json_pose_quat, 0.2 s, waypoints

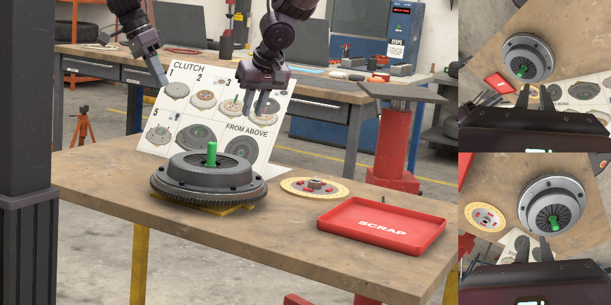R 432 -183 1026, 26 34 -91, -79 61 0, 20. L 384 43 1061, 22 -43 -87, 59 77 -24, 20. Base. Camera -870 -909 1296, 83 50 -24, 53 -84 9
{"right": {"position": [0.432, -0.183, 1.026], "rotation": [0.195, -0.432, 0.875, 0.096], "gripper": 0.020}, "left": {"position": [0.384, 0.043, 1.061], "rotation": [0.173, 0.284, 0.925, -0.181], "gripper": 0.020}, "base": [0.000, 0.000, 0.000]}

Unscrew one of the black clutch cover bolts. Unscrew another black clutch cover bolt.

{"right": {"position": [0.420, -0.185, 1.031], "rotation": [0.149, -0.602, 0.776, 0.112]}, "left": {"position": [0.395, 0.037, 1.061], "rotation": [0.125, 0.418, 0.883, -0.174]}}
